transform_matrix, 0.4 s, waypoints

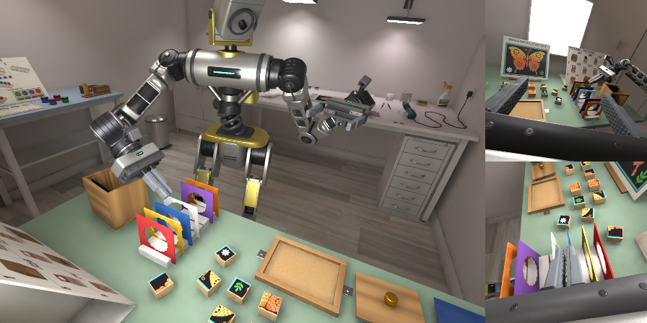R 515 -9 148, 16 76 -63, 98 -21 0, 4. L 261 350 300, 86 -51 -7, -51 -86 3, 110. Base. Camera 943 281 501, -86 -21 -47, -26 97 5
right matrix: 0.132 0.978 0.159 0.515 0.620 -0.207 0.757 -0.009 0.773 -0.002 -0.634 0.148; gripper: 0.004
left matrix: 0.075 -0.508 0.858 0.261 -0.011 -0.861 -0.509 0.350 0.997 0.028 -0.070 0.300; gripper: 0.110
base: 0.000 0.000 0.000

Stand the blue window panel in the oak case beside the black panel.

right matrix: 0.133 0.978 0.160 0.517 0.619 -0.208 0.757 -0.001 0.774 -0.002 -0.633 0.135; gripper: 0.014
